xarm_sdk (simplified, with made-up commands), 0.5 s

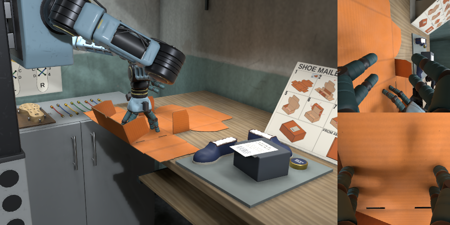R 360 -65 884, 0 0 -100, 100 2 0, 112, tips 19 -66 131, 19 66 131, -19 66 131, -19 -66 131. L 541 71 1016, 37 -75 -55, -5 -60 80, 49, tips 19 33 131, 19 -32 131, -19 -33 131, -19 33 131. Base. Camera -276 -1204 1376, 53 79 -31, 83 -55 1
right.set_servo_cartesian([360.4, -65.3, 884.3, -180.0, 0.1, 91.4])
right.set_gripper_position(850)
right.move_thumb(18.5, -66.3, 131.0)
right.move_index(18.6, 66.3, 130.9)
right.move_middle(-18.6, 66.3, 131.1)
right.move_ring(-18.6, -65.9, 131.0)
left.set_servo_cartesian([541.5, 70.5, 1015.8, 124.4, -15.0, 16.2])
left.set_gripper_position(372)
left.move_thumb(18.8, 33.4, 130.7)
left.move_index(18.6, -31.8, 130.7)
left.move_middle(-18.6, -33.0, 130.9)
left.move_ring(-18.6, 32.6, 130.8)
base.move(0.0, 0.0, 0.0)

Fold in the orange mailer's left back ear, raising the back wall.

right.set_servo_cartesian([360.2, -66.1, 875.4, -179.7, 0.1, 91.3])
right.set_gripper_position(848)
right.move_thumb(18.5, -64.3, 131.0)
right.move_index(18.6, 64.8, 131.7)
right.move_middle(-18.6, 62.5, 132.7)
right.move_ring(-18.6, -61.0, 132.3)
left.set_servo_cartesian([573.0, 80.4, 971.6, 124.1, -4.9, 0.3])
left.set_gripper_position(428)
left.move_thumb(18.8, 36.0, 131.0)
left.move_index(18.6, -36.5, 131.1)
left.move_middle(-18.6, -36.4, 131.3)
left.move_ring(-18.6, 35.8, 131.2)
